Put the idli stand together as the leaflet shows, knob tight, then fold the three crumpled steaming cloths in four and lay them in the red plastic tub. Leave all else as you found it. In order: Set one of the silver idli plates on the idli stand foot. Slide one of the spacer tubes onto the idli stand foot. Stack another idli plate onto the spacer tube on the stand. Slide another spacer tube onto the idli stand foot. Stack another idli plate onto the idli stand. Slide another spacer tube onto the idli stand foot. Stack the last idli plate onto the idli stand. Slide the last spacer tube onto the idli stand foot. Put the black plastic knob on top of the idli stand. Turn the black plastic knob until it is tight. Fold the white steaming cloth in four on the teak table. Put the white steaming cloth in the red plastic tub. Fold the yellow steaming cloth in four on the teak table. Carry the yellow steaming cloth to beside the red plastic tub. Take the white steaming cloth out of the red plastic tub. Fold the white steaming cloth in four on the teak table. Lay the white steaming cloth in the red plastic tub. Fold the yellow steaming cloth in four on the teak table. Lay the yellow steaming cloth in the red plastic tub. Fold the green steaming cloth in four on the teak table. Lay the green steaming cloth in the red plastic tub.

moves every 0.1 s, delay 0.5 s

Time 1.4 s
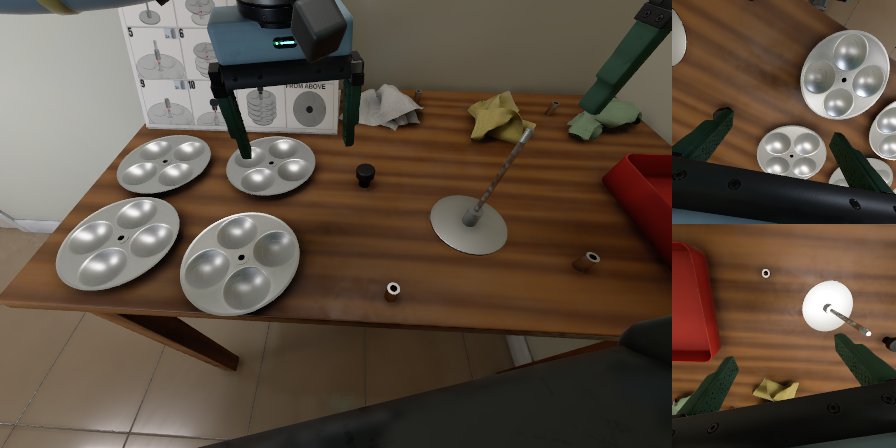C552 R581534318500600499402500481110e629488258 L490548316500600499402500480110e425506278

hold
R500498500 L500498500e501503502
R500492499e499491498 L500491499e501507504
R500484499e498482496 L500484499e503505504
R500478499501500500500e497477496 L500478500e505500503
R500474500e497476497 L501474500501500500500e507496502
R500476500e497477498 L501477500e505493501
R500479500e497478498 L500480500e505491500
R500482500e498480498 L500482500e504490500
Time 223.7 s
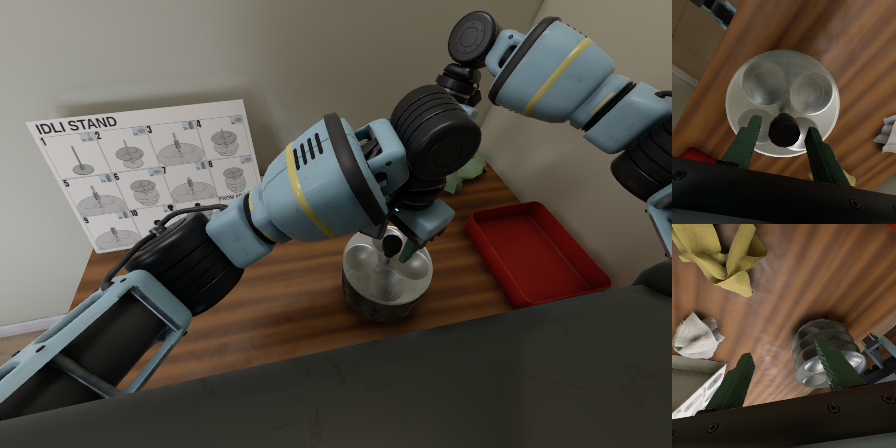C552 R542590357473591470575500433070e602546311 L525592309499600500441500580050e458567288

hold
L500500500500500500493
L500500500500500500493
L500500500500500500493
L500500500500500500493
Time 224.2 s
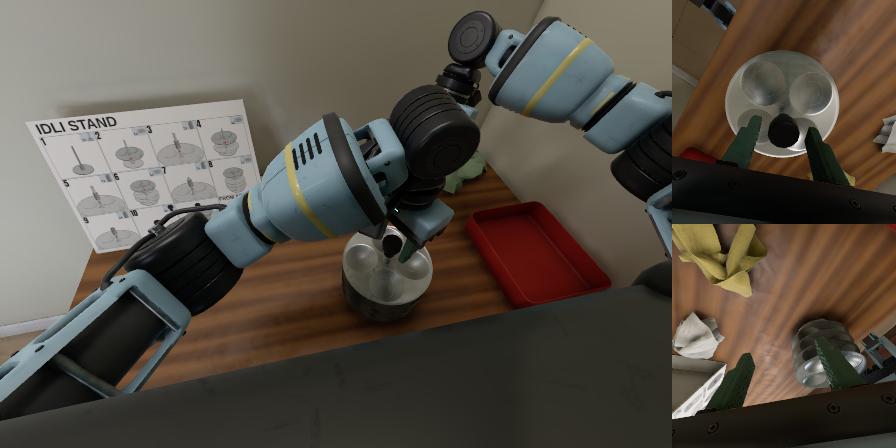C552 R542590357473591470575500433070e602546311 L525592309499600500441499581047e458567288

L500500500500500500493
hold
L500500500500500500493
L500500500500500500504
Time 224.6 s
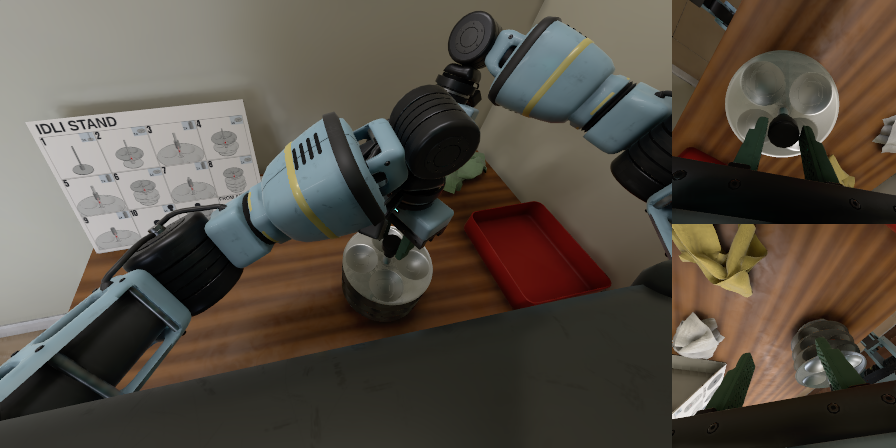C552 R542590357473591470575500433070e602546311 L525592309499600500441499581034e458567288

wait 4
L500500500500509500500
L500500500500525500500
L500500500500536500500
L500500500500539500500
L500500500500539501500
L500500500500539501500
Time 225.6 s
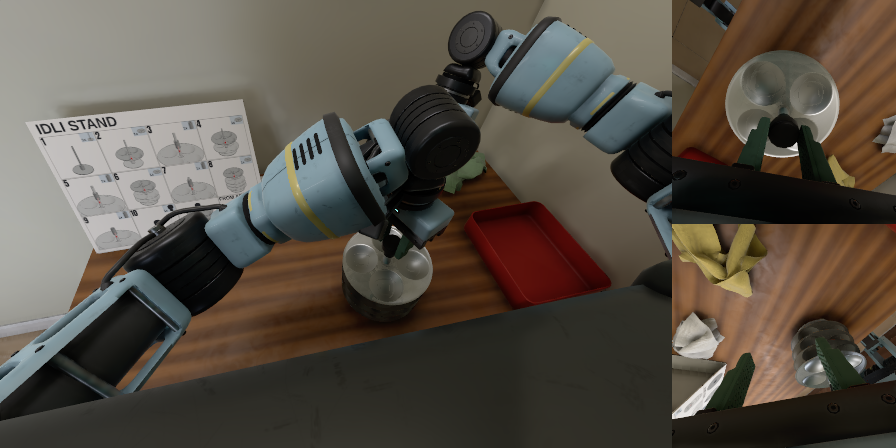C552 R542590357473591470575500433070e602546311 L525592309499600500445499584032e458567288

L500500500500539500500
L500500500499539500500
L500500500499539501500
L500500500500539501500
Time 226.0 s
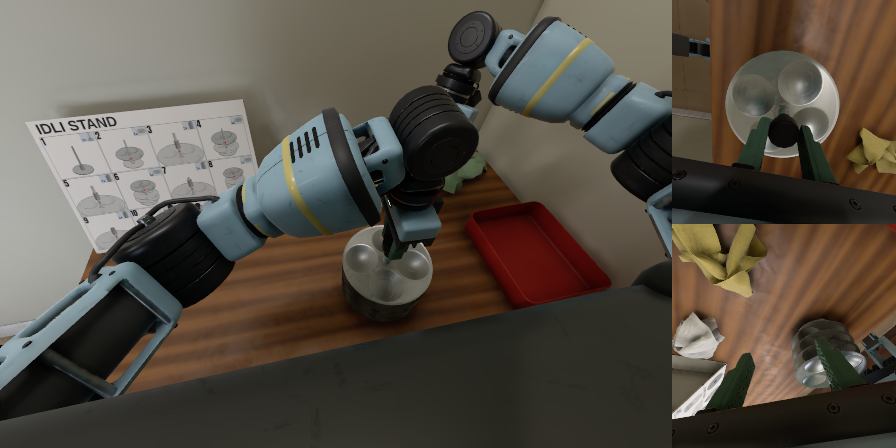C552 R542590357473591470575500433070e602546311 L525592309499600501499499600032e456563290

L500501500500539500500
L500501500499539500500
L500500500499539501500
L500500500500539501500
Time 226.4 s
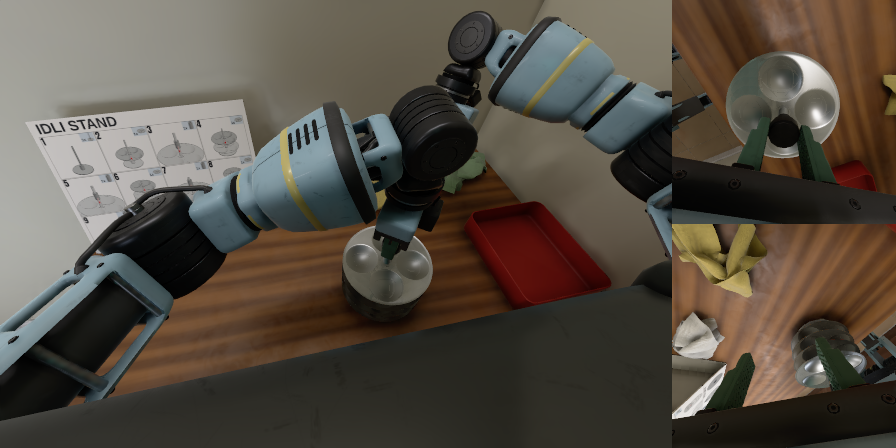C552 R542590357473591470575500433070e602546311 L525592310500600501555499583032e454560291

L500500500500539501500
L500500500500539501500
L500500500500539500500
L500500500499539501500
